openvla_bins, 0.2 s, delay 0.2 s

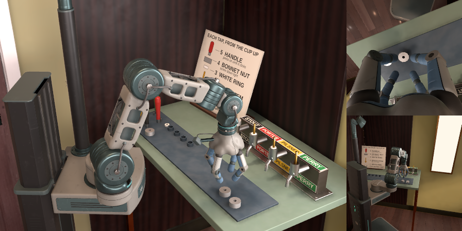R 171 189 1614, 2 88 47, 58 -39 72, 50, tips 0 -35 157, 35 0 157, 0 35 157, -34 0 157. Base. Camera 1011, -2 -89 -46

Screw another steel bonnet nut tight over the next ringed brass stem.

128 131 130 128 127 128 80 128 128 128 128 128 128 128 128 128 128 128 128 128 128 128
